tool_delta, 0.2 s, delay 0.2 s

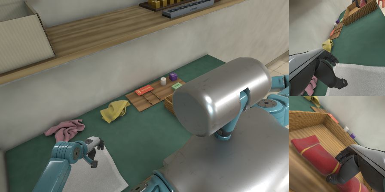R 342 763 745, 1 100 -2, -58 2 81, 41, tips 15 10 124, 22 65 126, 4 65 125. L -246 696 406, -1 100 0, -20 0 -98, 60, tips 15 -9 125, 21 -84 125, 4 -84 125. Base. Camera 794, -4 66 75, 100 6 0

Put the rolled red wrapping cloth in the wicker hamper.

R501486505513500500485t501521497i499487496m500493497 L500500500500500500501t500500500i500500500m500500500 B500500500
